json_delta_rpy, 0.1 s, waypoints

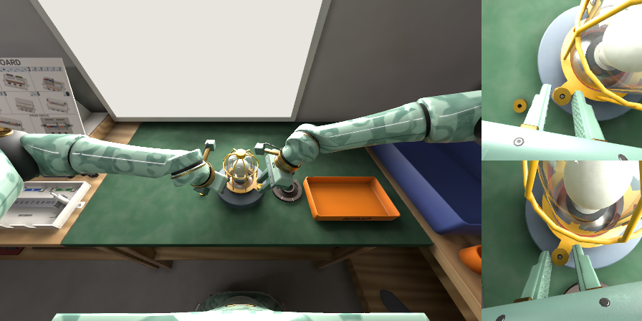R 451 -69 71, 0 43 -90, 100 5 2, 29. L 459 73 71, 39 -20 -90, -46 -89 -1, 29. Base. Head 0 49. Camera 162 0 526, 66 0 -75, 0 -100 0

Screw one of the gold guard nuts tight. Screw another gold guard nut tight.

{"right": {"position": {"x": -1.5, "y": -0.3, "z": -0.9}, "rotation": {"roll": 0.1, "pitch": 0.5, "yaw": 11.5}, "grip": 0.00}, "left": {"position": {"x": -0.2, "y": -0.1, "z": 0.0}, "rotation": {"roll": 0.0, "pitch": 0.0, "yaw": 11.0}, "grip": 0.00}, "base": {"forward": 0.0, "left": 0.1, "turn_left": 0.0}, "head": {"pan": -0.2, "tilt": 0.0}}
